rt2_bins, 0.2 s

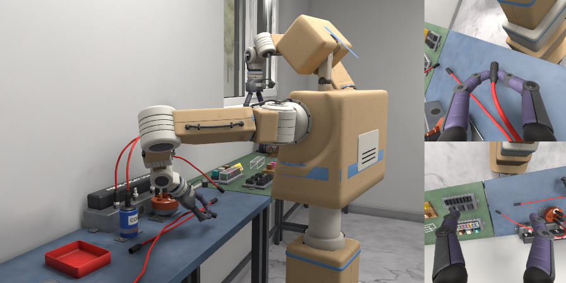R 375 -164 341, 0 0 -100, 0 100 0, 126, tips 0 -74 146, 0 74 147. L 311 208 53, -14 -72 -68, -61 61 -51, 9, tips 0 11 144, 0 -15 146. Base. Camera -434 1111 465, 62 -77 -15, -78 -63 0

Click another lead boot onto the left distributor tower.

0 128 128 128 128 128 128 0 128 128 128 128 128 128 133 131 133 139 110 106 255 128 128 128 128 128 128 128 128 128
